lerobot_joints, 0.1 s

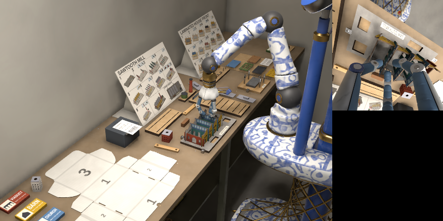R joints 36 23 71 122 -28 54 -37, 383 143 86, -1 -2 -100, 3 100 -2, 26, tips 0 -21 147, 18 10 146, -18 10 147. Torso joints 515. Base. Camera -367 1712 1180, 45 -72 -53, -85 -53 -1
{"j1.pos": 36.2, "j2.pos": 23.4, "j3.pos": 70.8, "j4.pos": 122.4, "j5.pos": -28.3, "j6.pos": 54.0, "j7.pos": -37.5, "grip.pos": 18, "thumb_x.pos": 0.0, "thumb_y.pos": -20.9, "thumb_z.pos": 146.5, "index_x.pos": 18.0, "index_y.pos": 10.4, "index_z.pos": 146.2, "middle_x.pos": -17.9, "middle_y.pos": 10.4, "middle_z.pos": 146.5, "t1.pos": 514.7, "forward.pos": 0.0, "left.pos": 0.0, "turn_left.pos": 0.0}

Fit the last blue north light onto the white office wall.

{"j1.pos": 39.4, "j2.pos": 21.7, "j3.pos": 70.2, "j4.pos": 120.2, "j5.pos": -25.5, "j6.pos": 55.9, "j7.pos": -36.2, "grip.pos": 19, "thumb_x.pos": 0.0, "thumb_y.pos": -21.3, "thumb_z.pos": 146.5, "index_x.pos": 18.7, "index_y.pos": 10.9, "index_z.pos": 146.2, "middle_x.pos": -18.8, "middle_y.pos": 10.7, "middle_z.pos": 146.5, "t1.pos": 514.7, "forward.pos": 0.0, "left.pos": -0.1, "turn_left.pos": 0.0}
